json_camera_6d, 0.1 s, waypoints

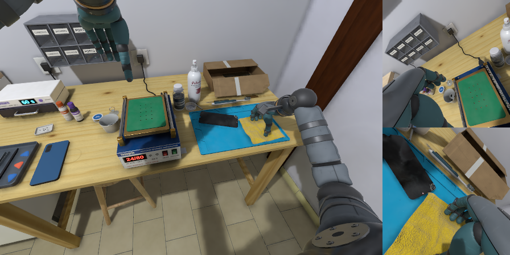R 274 -9 657, 5 69 72, -25 -69 68, 74, tips 15 -1 124, 21 91 125, 4 86 125, -12 87 122, -27 89 109. L -153 -144 376, 0 71 70, 40 65 -65, 96, tips 15 12 123, 21 -106 124, 4 -106 125, -13 -107 122, -28 -104 102. Camera 1224, 0 -71 -71
{"right": {"position": [0.274, -0.009, 0.657], "rotation": [-0.968, 0.210, -0.139, -0.248, -0.689, 0.681], "gripper": 0.074, "thumb": [0.015, -0.001, 0.124], "index": [0.021, 0.091, 0.125], "middle": [0.004, 0.086, 0.125], "ring": [-0.012, 0.087, 0.122], "little": [-0.027, 0.089, 0.109]}, "left": {"position": [-0.153, -0.144, 0.376], "rotation": [0.917, -0.280, 0.283, 0.398, 0.646, -0.651], "gripper": 0.096, "thumb": [0.015, 0.012, 0.123], "index": [0.021, -0.106, 0.124], "middle": [0.004, -0.106, 0.125], "ring": [-0.013, -0.107, 0.122], "little": [-0.028, -0.104, 0.102]}}

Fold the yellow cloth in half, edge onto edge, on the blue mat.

{"right": {"position": [0.274, -0.009, 0.658], "rotation": [-0.968, 0.209, -0.137, -0.245, -0.689, 0.682], "gripper": 0.084, "thumb": [0.015, -0.003, 0.124], "index": [0.021, 0.099, 0.124], "middle": [0.004, 0.095, 0.125], "ring": [-0.012, 0.093, 0.122], "little": [-0.027, 0.093, 0.108]}, "left": {"position": [-0.153, -0.144, 0.377], "rotation": [0.917, -0.281, 0.282, 0.398, 0.647, -0.650], "gripper": 0.096, "thumb": [0.015, 0.012, 0.123], "index": [0.021, -0.106, 0.124], "middle": [0.004, -0.106, 0.125], "ring": [-0.013, -0.107, 0.122], "little": [-0.028, -0.104, 0.102]}}
